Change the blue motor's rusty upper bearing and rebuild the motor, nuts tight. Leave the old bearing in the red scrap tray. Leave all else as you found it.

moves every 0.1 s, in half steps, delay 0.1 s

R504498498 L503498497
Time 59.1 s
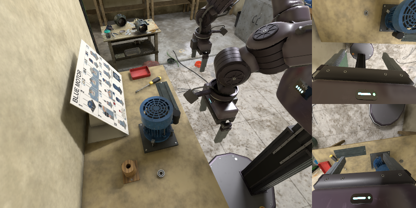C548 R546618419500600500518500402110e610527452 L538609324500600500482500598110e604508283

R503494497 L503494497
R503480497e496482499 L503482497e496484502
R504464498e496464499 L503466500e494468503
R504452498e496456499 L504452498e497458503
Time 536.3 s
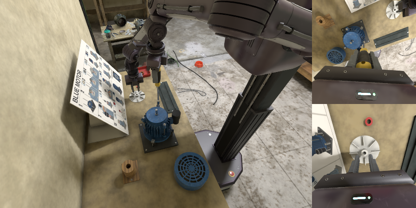C548 R459692449500600500597500524026e510572475 L496616389499600501512499599033e537527329

L504508501501548501500
L506504503500594500500
L507504504500616500500e508474518
L509504503500620500500
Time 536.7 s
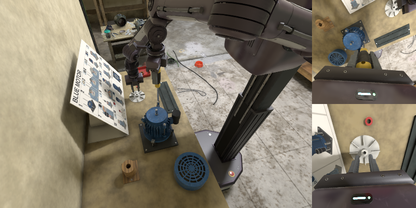C548 R459692449500600500597500524026e510572475 L496618389499600501527499596033e537527329

L509504503500620500500
L509504503500620500500
L508504500501620499500
L507504498501620499500
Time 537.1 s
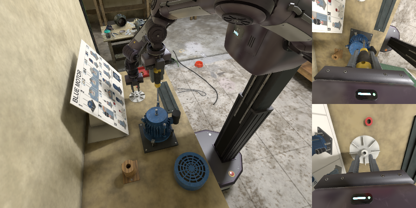C548 R459692449500600500597500524026e510572475 L496618390500600501596500529033e539520332

L508504497500620500500e513470527
L510504495500620500500e515468531
L508504494500620500500e515472531
L507504493500620500500e516474532
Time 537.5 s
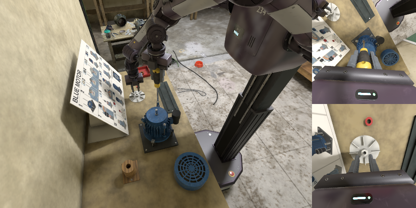C548 R459692449500600500597500524026e510572475 L497618389501600501583500444033e543513337

L508504491500620500500e512480528
L508504491499622501500e505492518
L507504493499620501500e500500511
L504504493499620499500e497504509
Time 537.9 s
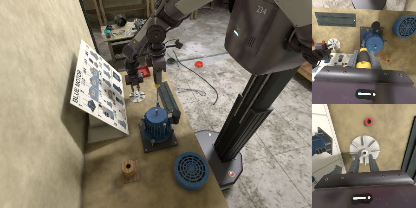C548 R459692449500600500597500524026e510572475 L498618389501600500508500400033e546508341

L503504494499620499500e496506507
L503504494500620500500e495508506
L501504496500620500500e494508503
L500504497500620500500e493508504
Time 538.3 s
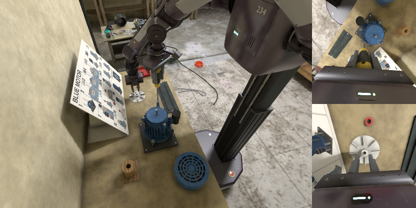C548 R459692449500600500597500524026e510572475 L498618388501600499427499431033e546508342

L499504499500620500500e497504509
L496504499500620500500e496504507
L496504499500620500500e493510499
L496504499501620499500e494508500
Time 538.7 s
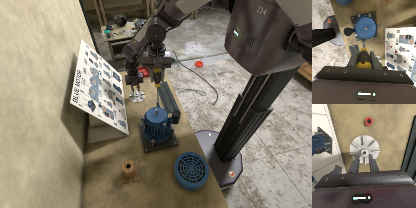C548 R459692449500600500597500524026e510572475 L497618388499600498400500503033e546508343

L499504499503620500500e499502504
L500504500501612501500
L503504500500570503500
L501502499500526503500
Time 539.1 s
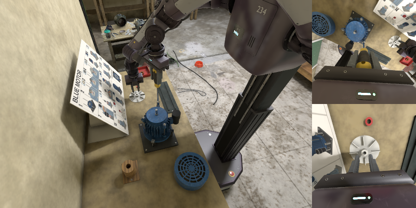C548 R459692449500600500597500524026e510572475 L496618388499600500447500585033e547507344

hold
L500502497500502500500
hold
hold
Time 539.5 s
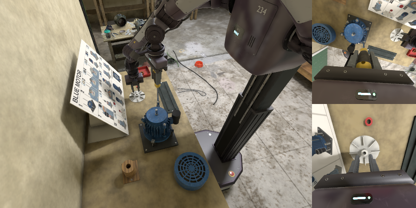C548 R459692449500600500597500524026e510572475 L495618388499600500456500590033e548506345

L504498498
L504494498500492503500
L504492496501452501500
L505490494500408500500
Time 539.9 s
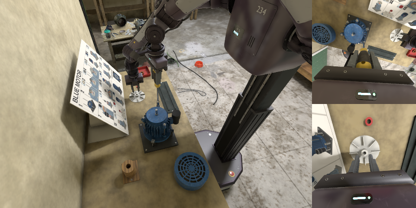C548 R459692449500600500597500524026e510572475 L495618388498600500454500589033e548506344

L508494494500386500500
L507496496500382500500
L508498497500382500500
L510498498500382500500
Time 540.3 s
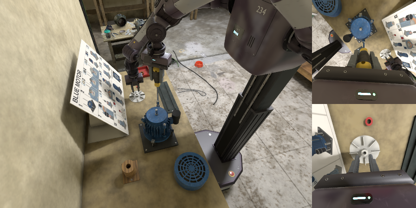C548 R459692449500600500597500524026e510572475 L496617387499600499405499530033e545510338

L508500500500384500500
L507498501500384500500
L507498501500384500500
L507498501500382500500
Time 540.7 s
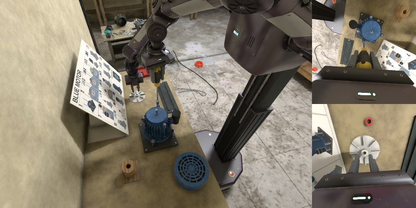C548 R459692449500600500597500524026e510572475 L497617388501600498417500445033e541517333

L507500501500382500500
L506500503500384500500e492518500
L506498503500382500500e496508504
L504496504500382500500e497504506
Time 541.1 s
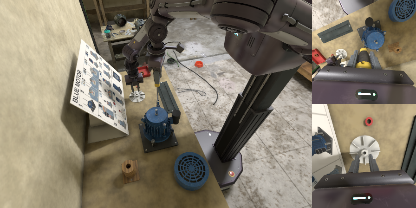C548 R459692449500600500597500524026e510572475 L498617388502600499480500402033e538524330

L503498503500382500500e496506507
L501498501500382500500e496508504
L500500500500384500500e497506503
L499498499500382500500e496508504
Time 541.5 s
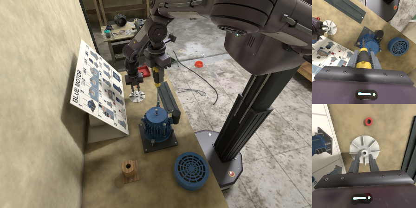C548 R459692449500600500597500524026e510572475 L498617389502600501572499430033e538524330

L499498499500382500500e497504503
L500498500500382500500e497506503
L499498499500382500500e497504503
L500498497500382500500e499502504
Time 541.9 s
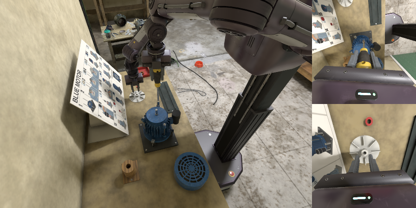C548 R459692449500600500597500524026e510572475 L497617390501600502600499501033e538525329

L500498494500384500500e497504506
L500498494500384500500e499502504
L501498496500382500500
L503498494500390500500e491522497
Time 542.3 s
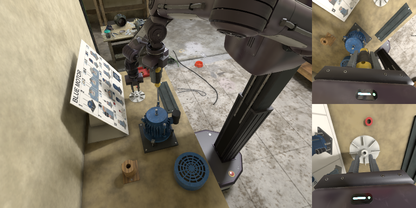C548 R459692449500600500597500524026e510572475 L496617389499600502562499578033e538525329

L504506496500432500500
L504510498500484500500
L504508501500546500500
L504504501500594500500e506478514
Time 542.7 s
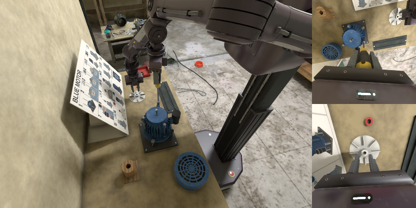C548 R459692449500600500597500524026e510572475 L496618389499600501505499600033e537529328

L506504503501616501500
L507502501501620501500
L507502501500620500500
L507504501500620500500
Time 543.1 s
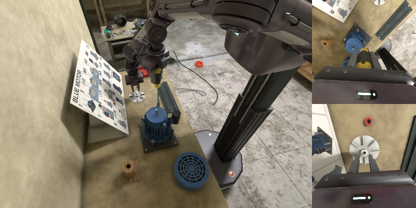C548 R459692449500600500597500524026e510572475 L496618389499600502566499575033e538523330

L510504501500620500500
L511504500500620500500e511472524
L510502498500620500500e513470527
L508502497500620500500e514472529
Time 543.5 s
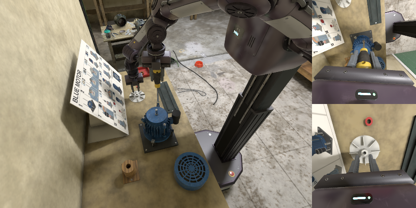C548 R459692449500600500597500524026e510572475 L497618390501600501600500496033e541517334

L508502494500620500500e515472531
L508502494500620500500e515474534
L507502493500618500500e511482529
L505502494499620499500e505492521
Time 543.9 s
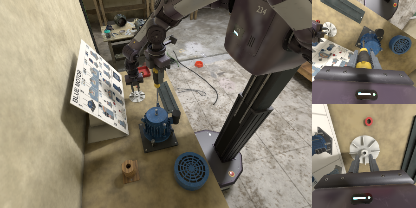C548 R459692449500600500597500524026e510572475 L498618389501600501550500413033e545510340

L504502493499620499500e499500513
L504502493500618500500e499504507
L503502491500618500500e497504506
L501502493500620500500e496506504
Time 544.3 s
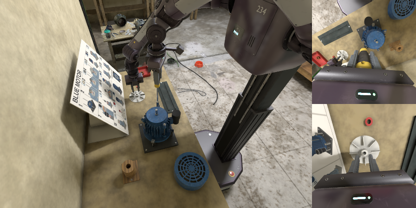C548 R459692449500600500597500524026e510572475 L498618388501600499464499407033e546508342

L500502494500620500500e494506503
L500502494500618500500e496506504
L498502496500618500500e496506504
L500502497500618500500e494508503
